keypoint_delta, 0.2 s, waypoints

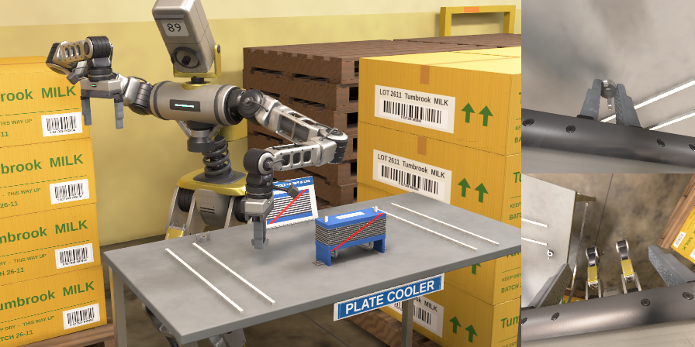R -448 330 1879, 0 100 0, -85 0 52, 110. L -11 596 1613, 0 100 0, -25 0 -97, 20. Base. Camera 658, 0 25 97, 100 2 0

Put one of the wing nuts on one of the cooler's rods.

R500500500 L500496500503501512497501488
